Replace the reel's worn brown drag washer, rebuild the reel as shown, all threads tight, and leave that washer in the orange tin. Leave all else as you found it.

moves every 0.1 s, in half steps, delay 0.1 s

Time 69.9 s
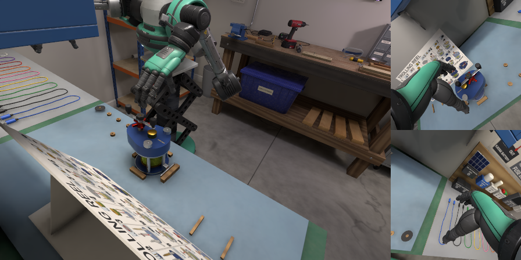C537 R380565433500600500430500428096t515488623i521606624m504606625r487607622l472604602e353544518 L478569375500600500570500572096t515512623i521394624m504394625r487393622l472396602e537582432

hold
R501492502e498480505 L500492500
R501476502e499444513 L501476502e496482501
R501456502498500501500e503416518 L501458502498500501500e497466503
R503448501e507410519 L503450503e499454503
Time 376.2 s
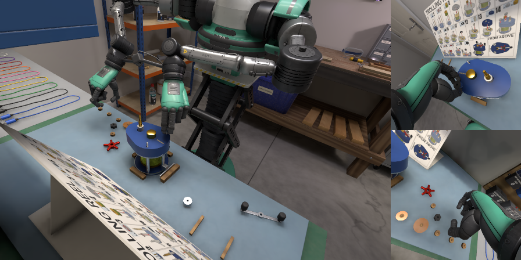C537 R427605410500600500444500417018t517524606i517570608m507543574r490541566l479539559e418529508 L486593370498600498482502598017t515469624i524437626m506437625r490457556l478458551e563539371

L500506500
L500508500
L502508499
L502506499
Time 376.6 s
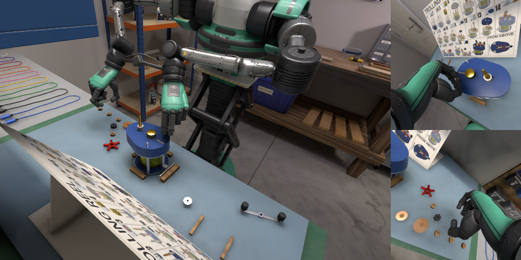C537 R427605410500600500444500417018t517524606i517570608m507543574r490541566l479539559e418529508 L486594370498600498483502598017t515469624i524437626m506438625r490457556l478458551e563539371

L502506499
L502508499t500489497i499506498
L500498500t501488496
L502498499t501487496i499506498m500503499
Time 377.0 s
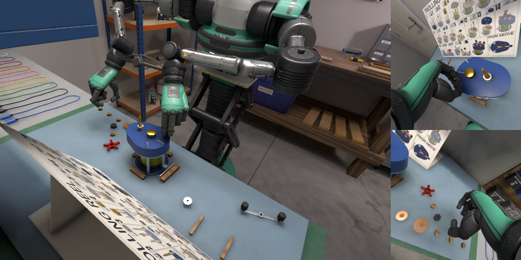C537 R427605410500600500444500417018t517524606i517570608m507543574r490541566l479539559e418529508 L486595370498600497482502598016t514469624i524438625m506438624r490457556l478458551e563540371

Li499507498
hold
hold
hold
L501498497499550498500
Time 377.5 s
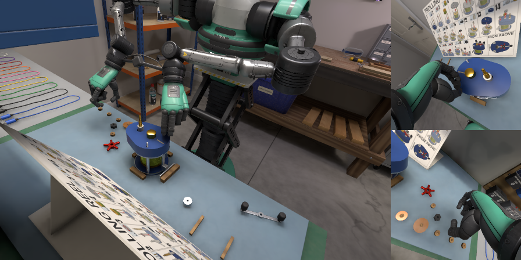C537 R427605410500600500444500417018t517524606i517570608m507543574r490541566l479539559e418529508 L486595370498600498483502598016t515469624i524437625m506438625r490457556l478458551e564540371

L500498496498598494500e579470477
L501498497497618497500
L501498497500622500500e610472489
L501498497503620501500
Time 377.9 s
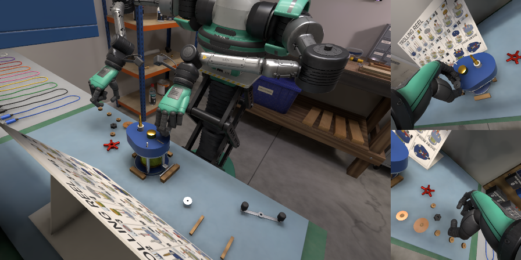C537 R427605410500600500444500417018t517524606i517570608m507543574r490541566l479539559e418529508 L486595370499600497548503588016t515468624i524438625m506438625r490457556l478458551e577536368

L502500499503616501500e580466501
L502500499501600504500
L501498497501582504500
L499498498501574502500
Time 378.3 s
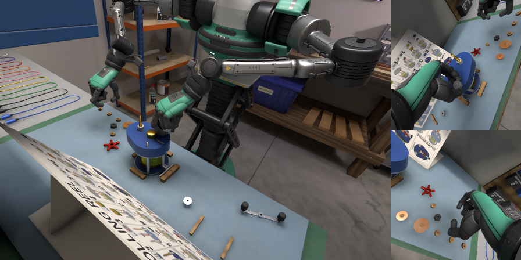C537 R427605410500600500444500417018t517524606i517570608m507543574r490541566l479539559e418529508 L486595370498600499596502528015t515468624i524438625m506438625r490457556l478458551e593529367

L499498498501572502500
L499498498501572502500
L499498498501574502500t500489497e481540501
L499498498503580501500e463566504
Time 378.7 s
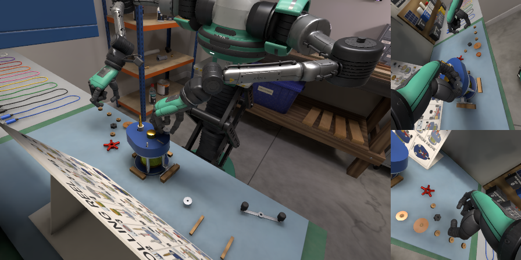C537 R427605410500600500444500417018t517524606i517570608m507543574r490541566l479539559e418529508 L486595369498600500597502476015t515468624i524437625m506438625r490457556l478458551e593529368

L499498498503598501500
L499498498503614501500
L500498500503620501500
L500496500502608499500t499494498i499505498m500503499
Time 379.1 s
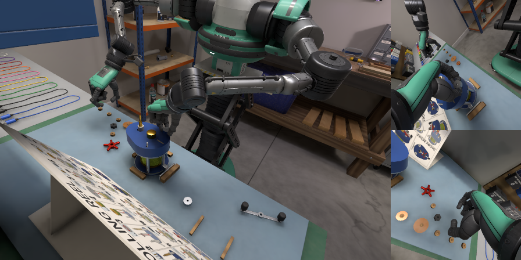C537 R427605410500600500444500417018t517524606i517570608m507543574r490541566l479539559e418529508 L486595369498600502555503417015t515467624i524437625m506437625r490457556l478458551e580540368

L501496502500564500500t500499500i500501500m500501500
L501496502t501501500i500499500m500499500
Lt500501500i500498500m500498500
Lt500501500i500498500m500498500
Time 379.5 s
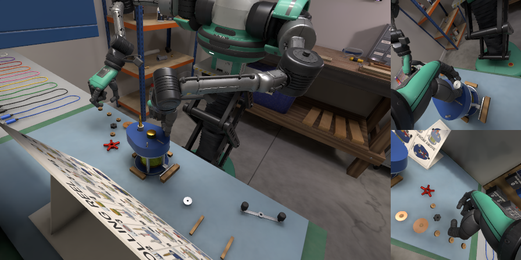C537 R427605410500600500444500417018t517524606i517570608m507543574r490541566l479539559e418529508 L486595369499600503519503402018t515469624i524436626m505436625r490457556l478458551e565541371

Lt500502500i500497500m500498500
Lt500502500i500497500m500497500
hold
Lt500502500m500499500r500500503l500500502
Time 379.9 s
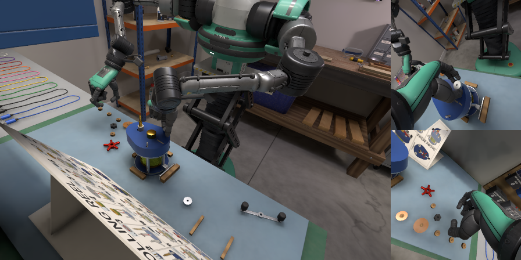C537 R427605410500600500444500417018t517524606i517570608m507543574r490541566l479539559e418529508 L486594369499600503519503402024t515471624i524433625m506432625r490457556l478458551e565540371

L500498500500486500500t500502500m501501500r500502506l501502505e513494495
L500496500500442500500m501501500r500504505l501504505
L501496502499400498500r500502505l501502504
L503496503500384500500r500499503l500500503e616490489
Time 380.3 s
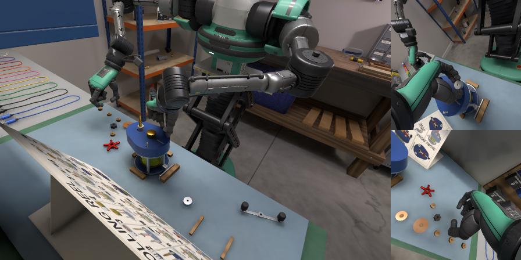C537 R427605410500600500444500417018t517524606i517570608m507543574r490541566l479539559e418529508 L486594369499600502546502411026t515473624i524432625m506433625r490460562l479461556e570540370

L503494503501386502500t500501500i499500500r500499503l500500503
L501494502501400504500r500500502
L497498503501414502500
L497500503498422501500r500501501
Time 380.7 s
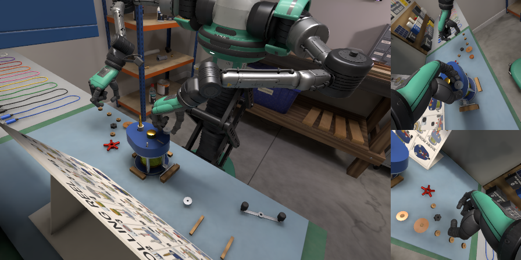C537 R427605410500600500444500417018t517524606i517570608m507543574r490541566l479539559e418529508 L486594369498600501592502462027t515474624i524432625m506433625r490459565l478461559e591537368

L499500503498422501500
L499498503498420501500
L501498502500418500500
L498500501498408501500
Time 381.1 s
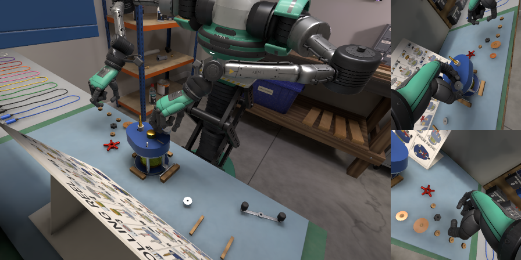C537 R427605410500600500444500417018t517524606i517570608m507543574r490541566l479539559e418529508 L486594370498600499596502526027t515474624i523432625m507433625r490460566l478461559e595534368

L497500499498396501500
L496500500498386501500
L498502501497380499500e395528505
L498504501499378496500
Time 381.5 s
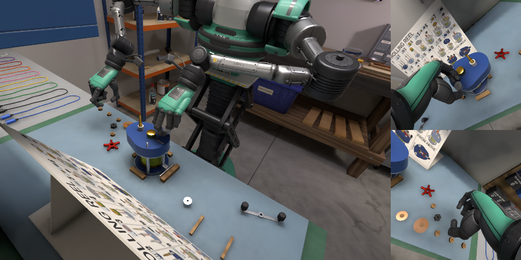C537 R427605410500600500444500417018t517524606i517570608m507543574r490541566l479539559e418529508 L486594370497600499559503580027t515474624i523432625m507433625r490460566l478461559e585539368

L498506501499382496500t500498500i500502500m500502500
L501504502499418496500t500495500i500505500m500505500e422520525
L501502504499466496500m500505500
Lt500496500i500505500m500504500
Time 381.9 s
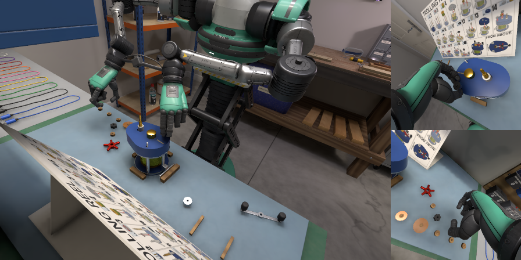C537 R427605410500600500444500417018t517524606i517570608m507543574r490541566l479539559e418529508 L485595370500600497483503599021t515471624i523435625m507436626r490460566l478461559e564545372

L503500501499502498500t501497499i500501500m500502499
L502500499500540500500t501493498i500502499m499504498r500500498l501499498
L502502499502588499500t500492498r500500497
L503500501502614499500t500492498i500502499m500504498r500500497l501500497e606470475
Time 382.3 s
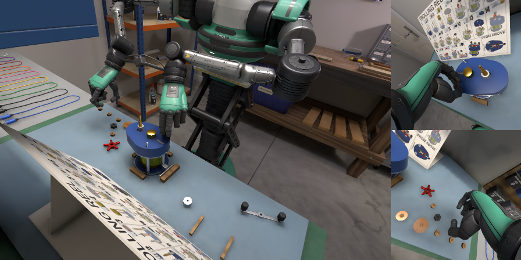C537 R427605410500600500444500417018t517524606i517570608m507543574r490541566l479539559e418529508 L485595370500600497503503600017t516470624i523438625m506437625r490460565l479461558e566544372

L504500500500620500500t499491497i500502499m500504498r500500497l500500498
L504500499501620502500t498491497m500505498r500500497l500500498
L504500499503618501500t498491497i499503499r500500497l500500498e585464498
L504500499503606501500t497491497r500500497l500499498
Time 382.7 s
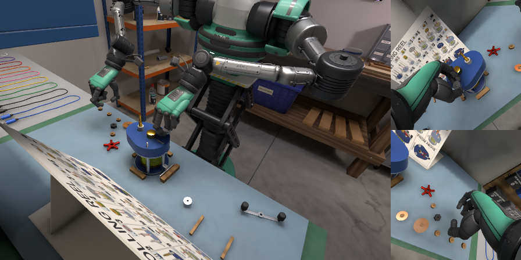C537 R427605410500600500444500417018t517524606i517570608m507543574r490541566l479539559e418529508 L486595370499600498571502570016t517468624i524439624m506437625r490460561l479460556e587539368

L503498497501590502500i499504499m500507498l500499498e528470500
L500498496501580504500m500506498r500499497l500499498
L500500496503578501500
L500500496503578501500
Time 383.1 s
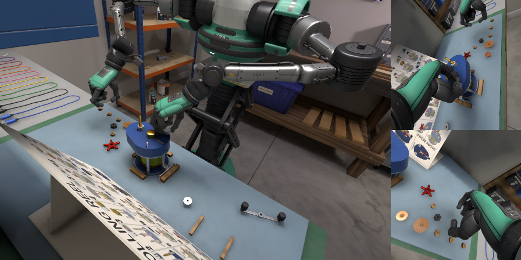C537 R427605410500600500444500417018t517524606i517570608m507543574r490541566l479539559e418529508 L486595370498600500600502501015t517468623i523439624m506437625r490459558l478459553e594533368

L500498496501578502500t496490498r499499499l500499499
L499498496501588502500e452548504
L499498496502606499500
L499498496503618501500t495490497r500498499l500500499
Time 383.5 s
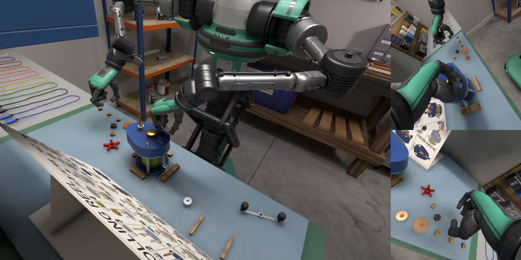C537 R427605410500600500444500417018t517524606i517570608m507543574r490541566l479539559e418529508 L487595370498600501582502443015t516468624i523439625m506437625r490459557l478458552e589538368

L497498497503622501500
L497496499503596501500t498495499i500502500m500504499r500499500
L497496499502548499500t501500500i500501500m500501500r500501500l500500501
L498496501499486498500t501501500i500499500m500499500e509496496
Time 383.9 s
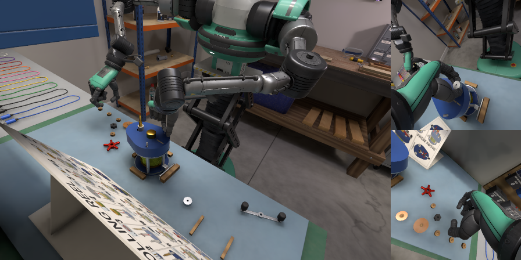C537 R427605410500600500444500417018t517524606i517570608m507543574r490541566l479539559e418529508 L487595369499600503521503402016t516468624i523438625m506436626r490457556l478458551e567541371

L498494501499428498500t500502500i500498500m500499500r500501500
L501494502500394500500t499502500i500498500m500498500e610496484
L501494502501384502500t499502500i500498500m500497500
L501494502501390502500i499498499
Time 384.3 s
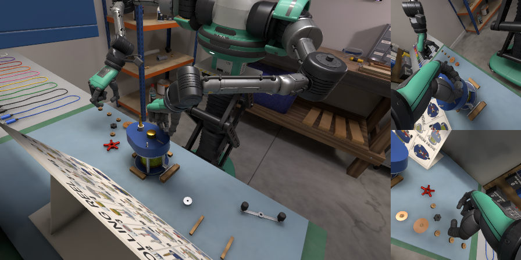C537 R427605410500600500444500417018t517524606i517570608m507543574r490541566l479539559e418529508 L486594369499600502569502427021t516471625i524436625m506434626r490458556l478458552e578541369

L500496504501404502500t500502500r500500501
L497498503499414503500t500502500i500499500r500502503l500500502
L499500503499418503500t499501500i501499501r500501506l501502505
L501500502500420500500t499501500l501501503
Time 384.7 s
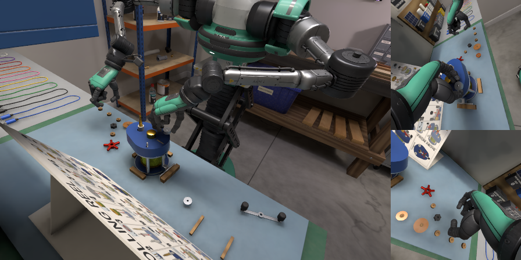C537 R427605410500600500444500417018t517524606i517570608m507543574r490541566l479539559e418529508 L486594370498600500599502489025t516473625i523434625m506432626r490460558l477458553e593537369

L501500502500418500500r500500503l501502504
L498500501498412501500r500500502
L498498501498402501500r500500502l501501503
L497498499497394499500i500499500r500500502
